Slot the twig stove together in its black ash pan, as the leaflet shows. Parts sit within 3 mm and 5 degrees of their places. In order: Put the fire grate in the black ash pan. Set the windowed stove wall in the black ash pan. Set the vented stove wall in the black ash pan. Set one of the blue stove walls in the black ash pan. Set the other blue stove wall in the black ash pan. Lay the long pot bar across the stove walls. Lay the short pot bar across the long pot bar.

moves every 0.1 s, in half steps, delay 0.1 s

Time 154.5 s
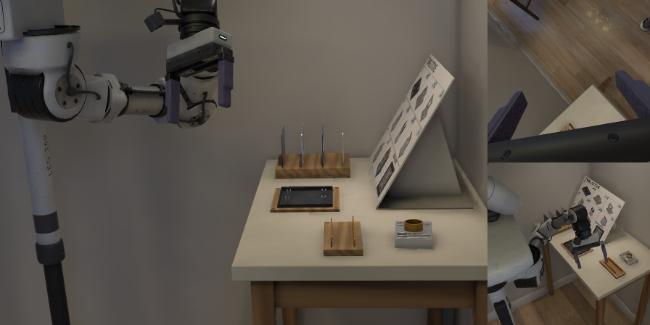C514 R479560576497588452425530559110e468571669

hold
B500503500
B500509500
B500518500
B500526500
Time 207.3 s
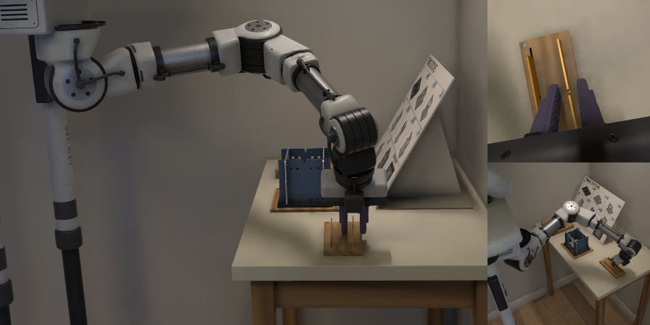C514 R546620603504588547600500491022e506542652

R500500500500500500478
hold
hold
hold
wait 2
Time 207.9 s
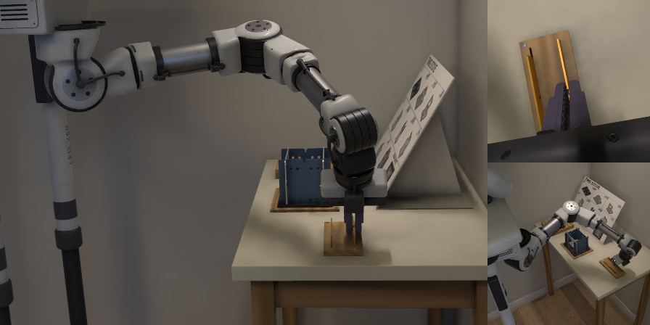C514 R546620603504588547600500491002e506542652

R500488502
R500464502
R501440504e492462510
R498422511e489450513
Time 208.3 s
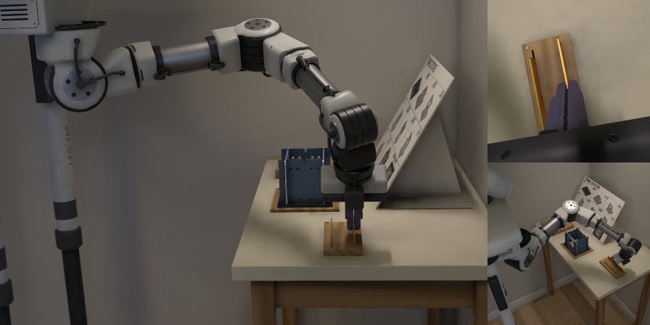C514 R546617603504588547600500492001e505541652

R494418526e482450529
R490424544e475452543
R485436565e467454559
R481448583e458460574
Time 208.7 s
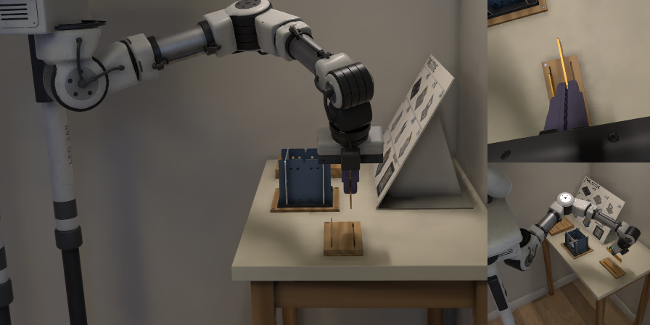C514 R544601608504588547600500491001e501530658

R478462596e452468582
R476476605e446474583
R474486607e440478582
R474492607e437484579
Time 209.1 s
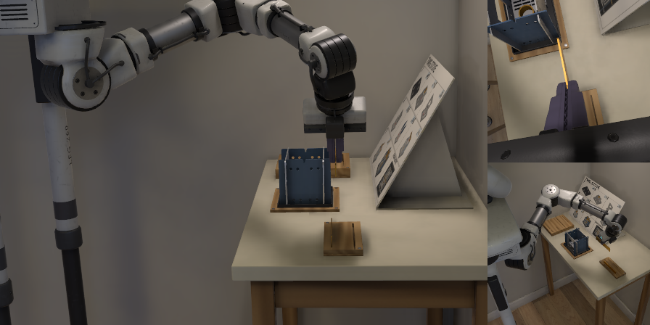C514 R539592628504588547600500491001e491523675

R474494607e433486574
R474496607500498500500e429488571
R474496605e425490565
R475498603e425492557
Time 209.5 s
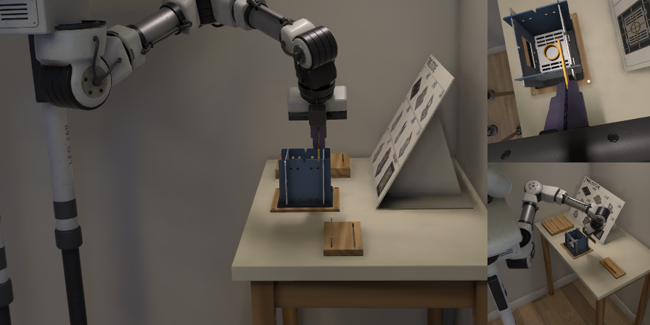C514 R533591651504588547600500492001e476519691

R478506588
R485518559
R493520530
hold
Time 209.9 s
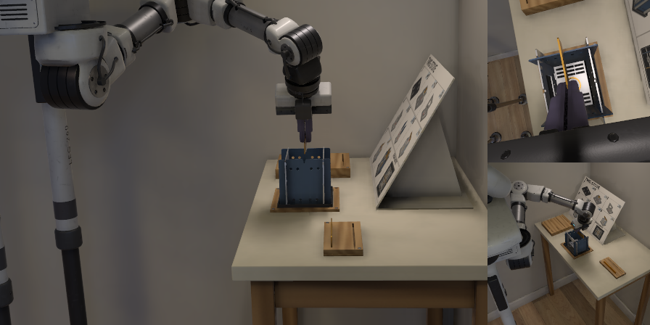C514 R528593669504588547600500492001e462519701

R499502502
hold
hold
R502502500
R501504498
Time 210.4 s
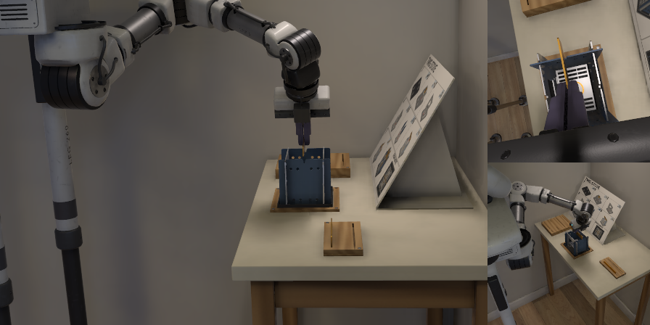C514 R527594670504588547600500492001e462520702

R500508498
R500512498
R500514500
R500514500
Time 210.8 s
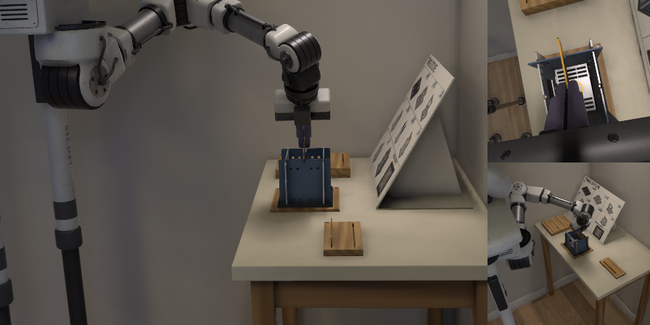C514 R527596670504588547600500492001e462521702

R500516500
R500516500
R500510500
hold
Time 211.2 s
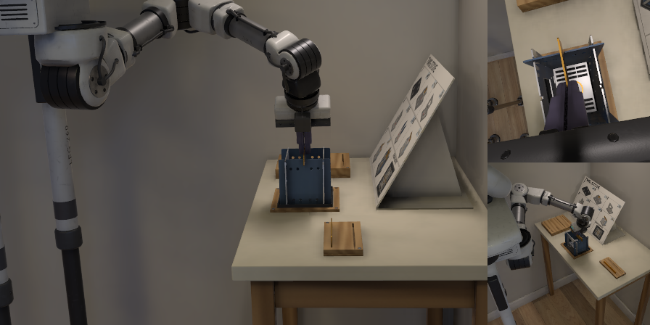C514 R527599670504588547600500492001e463523702

R500500500500500498500
hold
hold
R500502500500500500521
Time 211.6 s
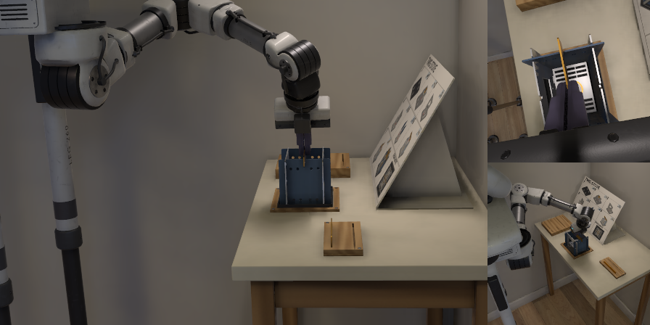C514 R527599670504588547600499492001e463523703

hold
hold
hold
R500500500
hold
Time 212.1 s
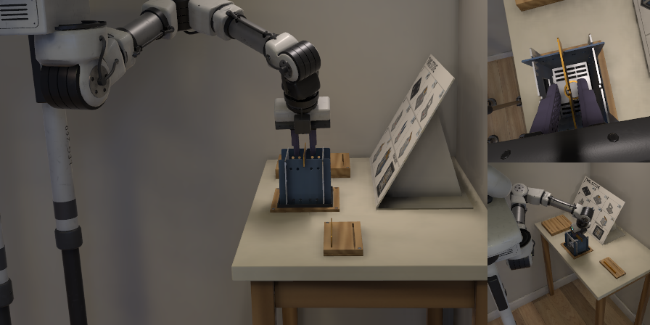C514 R527600670504588547600499492022e463523703

R500496500
R500478498e497482495
R500458490
R502454465
R505464437
